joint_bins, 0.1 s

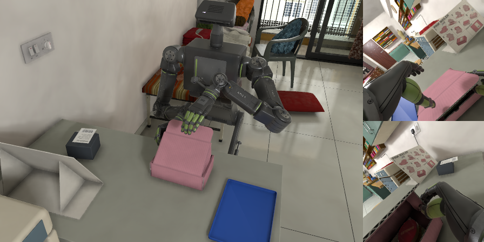R joints 12 10 -51 119 -52 -90 129, 470 -76 874, 85 26 -46, 33 -94 9, 0, tips 16 42 123, 23 56 125, 7 54 124, -10 43 56, -22 42 51. L joints 68 32 -58 127 36 -94 64, 473 51 1006, 26 -12 -96, -94 20 -28, 88, tips 15 4 125, 21 -98 125, 4 -98 125, -12 -99 122, -28 -99 105. Torso joints 367. Base. Camera 1437 395 1703, -78 -31 -55, -39 92 3

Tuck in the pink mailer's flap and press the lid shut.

128 128 128 128 128 128 128 0 128 128 128 128 128 128 128 128 128 128 128 128 128 128 128 127 124 124 129 123 126 131 234 128 128 128 128 128 128 128 128 128 128 128 128 128 128 128 128 128 128 128
